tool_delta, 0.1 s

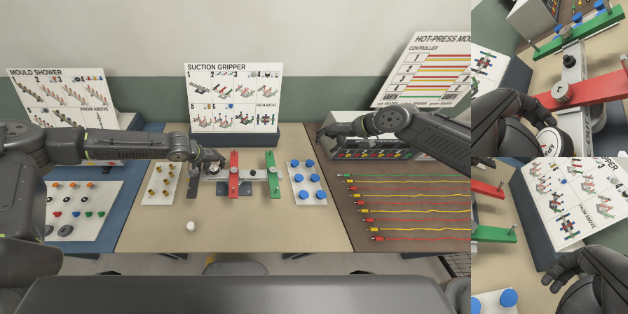R 326 425 381, -1 100 0, -64 0 76, 40, tips 13 13 105, 20 65 106, 5 65 105, -9 34 55, -18 33 50. L -84 519 340, -2 100 -2, -83 -3 -55, 45, tips 15 -10 105, 20 -68 106, 5 -68 105, -8 -33 50, -18 -33 45. Base. Head 0 52. Camera 647, 0 79 61, 100 0 0

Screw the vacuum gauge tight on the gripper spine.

R501500500500500500500t500500500i500500500m500500500r500500500l500500500 L497499498502501430490t498494500i500504500m500505500r500499506l500500505 B500500500 E501499
